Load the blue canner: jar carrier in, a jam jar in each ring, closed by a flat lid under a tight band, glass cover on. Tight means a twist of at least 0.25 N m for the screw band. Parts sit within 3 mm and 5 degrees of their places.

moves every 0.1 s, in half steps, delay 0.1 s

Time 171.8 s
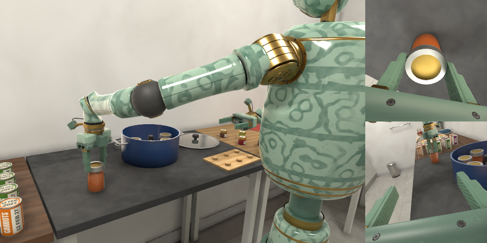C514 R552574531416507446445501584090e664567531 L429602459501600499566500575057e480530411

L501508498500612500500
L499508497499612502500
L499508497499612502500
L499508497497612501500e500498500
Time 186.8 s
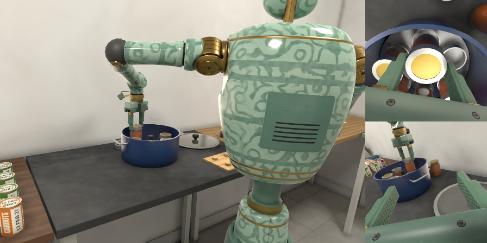C514 R560574574400501505505501600090e653569510 L449591550500600500556500583058e444504486

L501540498
L501530498
L501518498
L501508498
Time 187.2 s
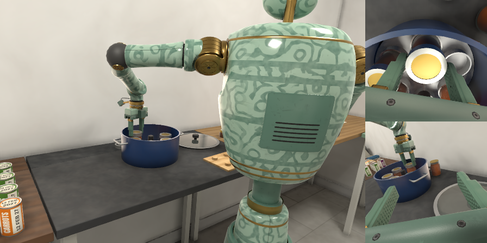C514 R559574574400501505506501600090e653569510 L449599550500600499556501583058e444507488

hold
hold
L500498500
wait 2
L501500498500500500512
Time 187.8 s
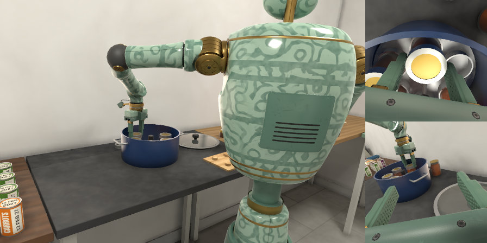C514 R560574574400501505506501600090e653569510 L449600550500600499556500583058e444508489

hold
hold
hold
L500494500
L500476500
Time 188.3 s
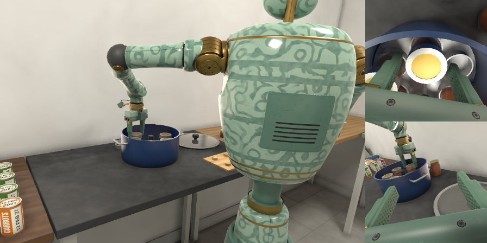C514 R560574574400501505506501600090e653569510 L449600550500600499556500583070e444508488

L500454500500496500500
L493424506500480500500
L481404516500458500500
L460420534500432500500
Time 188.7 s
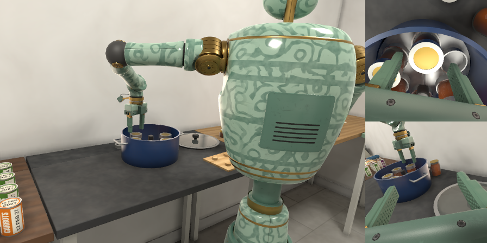C514 R560574574400501505505501600090e653569510 L448588551500600500547500588070e444502485

L440454551500416500500
L422494570500420500500
L414526575500434500500e522556580
L434556557499462502500
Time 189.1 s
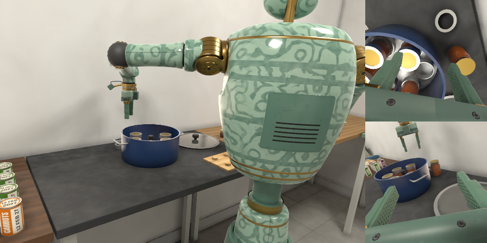C514 R560574574400501506506501600090e653569510 L434581564501600500492501600070e446511497

L458578535501488503500
L480604513
L492618503
L497600501
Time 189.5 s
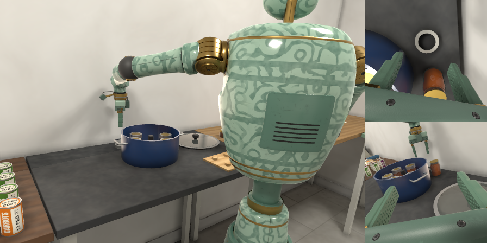C514 R560574574400501506506501600090e653569510 L426599570501600499480501598070e453523508

L500572500
L501544498
L501524498
L501510498
